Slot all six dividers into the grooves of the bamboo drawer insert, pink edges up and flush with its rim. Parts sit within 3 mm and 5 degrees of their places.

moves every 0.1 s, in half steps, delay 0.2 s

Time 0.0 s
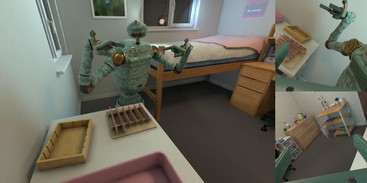C526 R472526437586507449449526418110e408592459 L557541506418507444444472578110e601597578

hold
R498492502 L498492502e507484512
R496476504e489478509 L498476504e516456531
R496460506498500498500e481460515 L496458506498500498500e518430541
R496450506e479450515 L498450506e514422537
R498452502500500500500e481448511 L500452500e508426533
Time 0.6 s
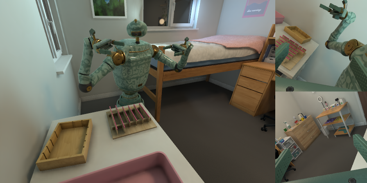C526 R472519438586506449449526418110e406587460 L557535506417508444444473579110e604588583

R502460498e485454511 L504460496e502434530
R504476498e491470515 L504476496502498502500e498448528
R502492498 Le501472520
R502500498
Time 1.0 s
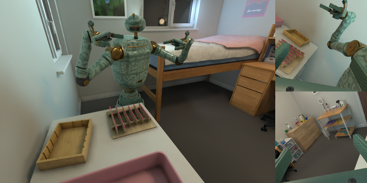C526 R472512438586506449449526418110e403578463 L557528506418507444444472578110e605574590

L502502498
R500498500
R498498504500500500500
hold
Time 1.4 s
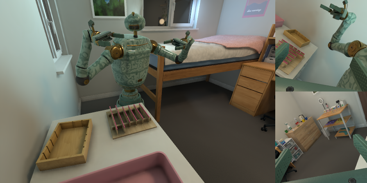C526 R473513437586506449449527418110e403578464 L558529505418507444444472578110e605573591

B501501499
B502502497
R500498500 B504502496
B506503495
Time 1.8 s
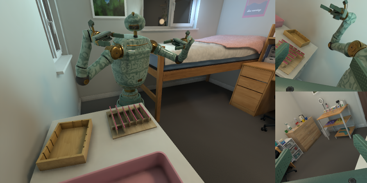C526 R472513437585506448449527418110e403578464 L558528505417507444444472578110e606573590

B507504493
B508505491
B510506490
B511507489
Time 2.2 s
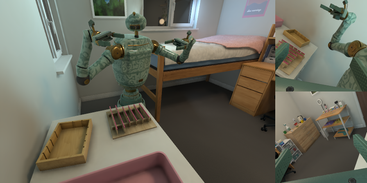C526 R473513436584507447447527419110e404578464 L560529503416507446446472579110e609573587

B513508488
B514508486
B515509485
B516510484
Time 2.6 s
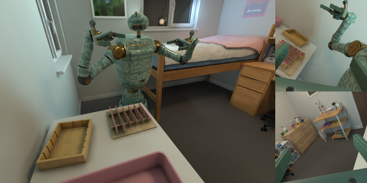C526 R474513435582506444444527421110e406578466 L563528498415507449449472581110e616573580

B518511482
B520511481
B521512480
B521513479
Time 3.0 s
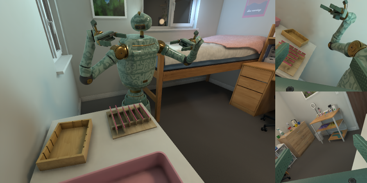C526 R475513433579506439440527424110e409578467 L567528492412507453453472584110e625573571

B522513477
B524514476
B525515476
B526515475
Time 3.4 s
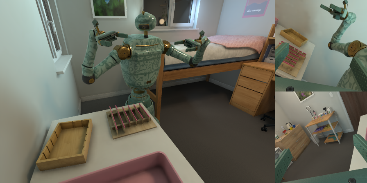C526 R476513431575506434435527429110e413578469 L572528483409507459459472587110e635573558

B527515474
B527516472
B528517472
B529517471
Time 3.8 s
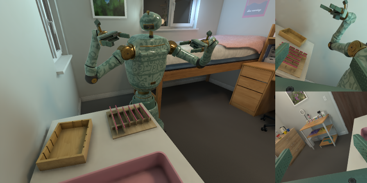C526 R478513427569506428429527435110e417578471 L578529470406507467467472590110e646573542

B530517471
B530517470
B531518469
B531518469
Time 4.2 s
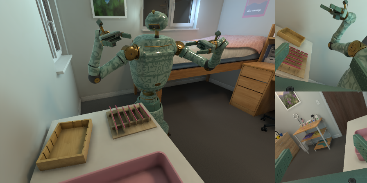C526 R479513424563506423424527440110e423578473 L583528459404507475474472592110e657573523

B532519469
B532519469
B532519468
B532518468
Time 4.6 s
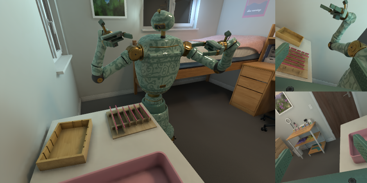C526 R481513420556506417419527448110e429578474 L587528446402507484482472594110e666573503

B533519468
B533519468
B533519467
B533519467
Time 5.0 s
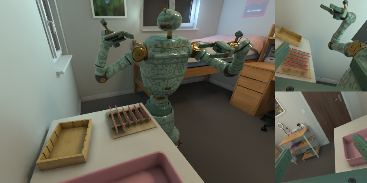C526 R482513416547507412414527456110e435578474 L590528431400507493492472596110e674573480

B532519468
B532519469
B532518469
B532518469
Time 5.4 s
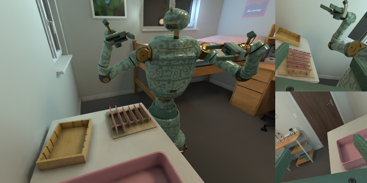C526 R482513411538506408410527465110e441578474 L591528415400507504502472596110e680573457

B531518469
B531518469
B530517470
B530517471
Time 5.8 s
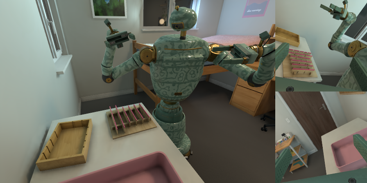C526 R482513408530506405408527473110e447578474 L591528402401507512510472596110e683573434

B529517472
B529517472
B527516473
B526516474
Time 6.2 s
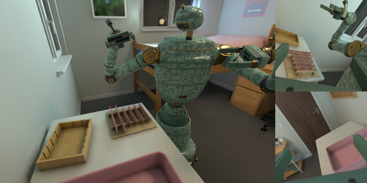C526 R482513404522506403406527481110e453578473 L590528389402507521518472594110e684573413

B526515474
B525514475
B524514476
B523514478
